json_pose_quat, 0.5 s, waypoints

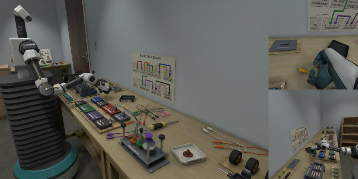R 510 -343 44, 23 47 -85, 90 -44 0, 8, tips 18 31 107, 18 63 108, 6 43 74, -10 40 66, -22 39 60. Base. Camera -92 -1692 533, 53 79 -31, 83 -56 -3
{"arm": {"position": [0.510, -0.343, 0.044], "rotation": [0.143, -0.818, -0.508, -0.229], "gripper": 0.008, "thumb": [0.018, 0.031, 0.107], "index": [0.018, 0.063, 0.108], "middle": [0.006, 0.043, 0.074], "ring": [-0.010, 0.040, 0.066], "little": [-0.022, 0.039, 0.060]}, "base": [0.000, 0.000, 0.000]}

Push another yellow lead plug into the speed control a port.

{"arm": {"position": [0.522, -0.312, 0.008], "rotation": [0.142, -0.813, -0.518, -0.224], "index": [0.018, 0.064, 0.108], "little": [-0.021, 0.039, 0.060]}}
